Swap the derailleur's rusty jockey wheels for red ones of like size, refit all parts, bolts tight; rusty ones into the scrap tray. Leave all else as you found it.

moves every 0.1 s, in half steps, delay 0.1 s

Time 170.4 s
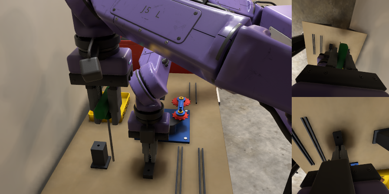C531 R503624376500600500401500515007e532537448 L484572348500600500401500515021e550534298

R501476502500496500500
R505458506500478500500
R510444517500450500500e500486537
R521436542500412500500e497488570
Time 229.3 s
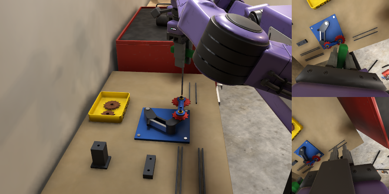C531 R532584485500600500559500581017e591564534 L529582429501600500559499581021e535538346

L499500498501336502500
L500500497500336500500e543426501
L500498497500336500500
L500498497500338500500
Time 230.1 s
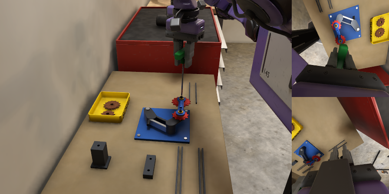C531 R532584485500600500559500581017e591564534 L529582428499600500412500547021e548516347

L500498500500338500500e557454527
L500500500501338502500
L502500499500338500500e561462535
L502500499500338500500e559466536
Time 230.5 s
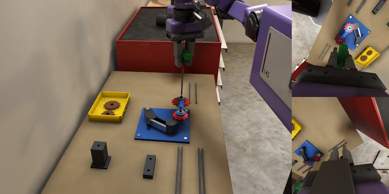C531 R532584485500600500559500581017e591564534 L529582428500600500406499465021e558508352

L500498500500338500500e541480525
L501498502500338500500e525488517
L501500502500338500500e510496507
L500500500500336500500e501500502
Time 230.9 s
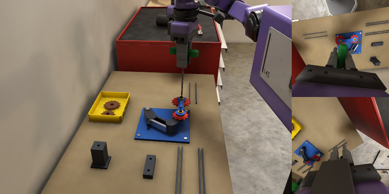C531 R532584485500600500559500581017e591564534 L529582428500600499465499406021e565504356

L500500500500336500500e501500502
L498500501500336500500e502500503
L498498501500338500500e504498505
L498500501498346501500e517494512
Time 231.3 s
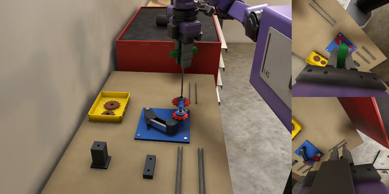C531 R532584485500600500559500581017e591564534 L529582428501600500548499412021e566503357

L500500500498386501500
L500500500500430500500
L500498500
hold
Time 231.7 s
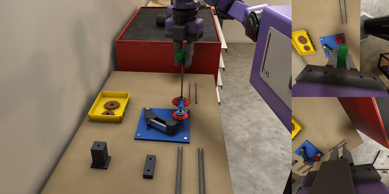C531 R532584485500600500559500581017e591564534 L529582429501600500589499454021e568503358

hold
hold
L501502502
L501504502
L501508502
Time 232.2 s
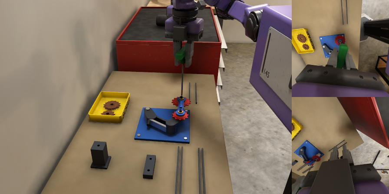C531 R532584485500600500559500581017e591564534 L529582429501600500590499456021e568502359

L500508500
L500508500
L502506499
hold
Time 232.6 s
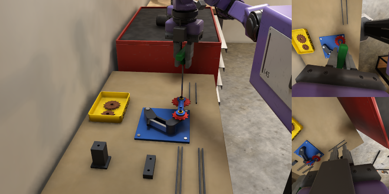C531 R532584485499600500559500581017e591564534 L529582429501600500590499456021e568503359

hold
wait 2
L500504500500506500500
L502504499500544500500
L502504499500586500500e459518475
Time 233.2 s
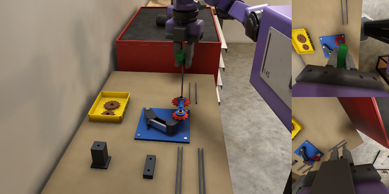C531 R532584485499600500559500581017e591564534 L529582429501600500590500456021e568503359

L500504497499622498500
L500504497499640498500e434534462
L499504496499646498500
L502504496499642498500e435542463
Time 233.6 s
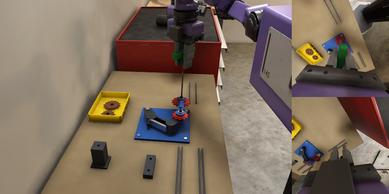C531 R532584485499600500559500581017e591564534 L529582429500600500557500418021e562505355

L500500497500606497500
hold
hold
L502500499500510500500
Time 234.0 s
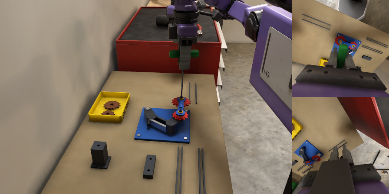C531 R532584485500600500559500581017e591564534 L529583428500600499499499400021e554510350

hold
hold
L500500500499500498500
hold
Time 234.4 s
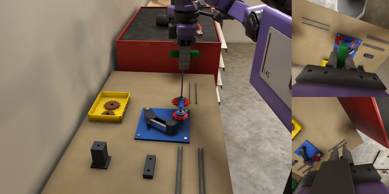C531 R532584485499600500559500581017e591564534 L530583428499600500495500400021e554511350

hold
hold
hold
L502498499
L502500499500526500500
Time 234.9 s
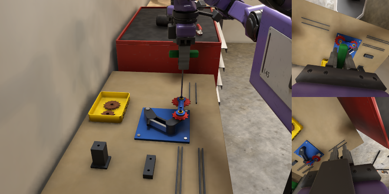C531 R532584485500600500559500581017e591564534 L529583428500600499495499400021e554511350

L502500499500570500500
L500502497500614500500e455544479
L500502497500642497500
L498502497500654497500e439568475
